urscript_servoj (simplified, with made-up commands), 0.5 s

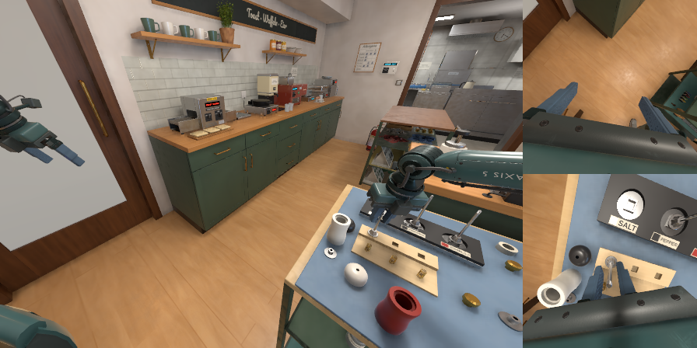R joints 115 39 -125 89 -78 64 41, 555 -239 940, 21 0 -98, 6 -100 1, 24. L joints 144 72 -140 45 -69 82 -30, 444 695 1084, 39 0 -92, 3 -100 1, 110. Torso joints 359. Base. Camera 117 19 1310, 84 18 -51, 21 -98 0
right: servoj([2.0055, 0.6854, -2.1891, 1.5574, -1.3689, 1.1092, 0.7103])
right: rq_move(198)
left: servoj([2.5047, 1.2499, -2.4494, 0.7841, -1.1986, 1.4340, -0.5288])
left: rq_move(0)
set_torso([0.359])
set_base([0.000, 0.000, 0.0000])

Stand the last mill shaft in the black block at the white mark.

right: servoj([2.0051, 0.6876, -2.1860, 1.5564, -1.3656, 1.1091, 0.7072])
right: rq_move(254)
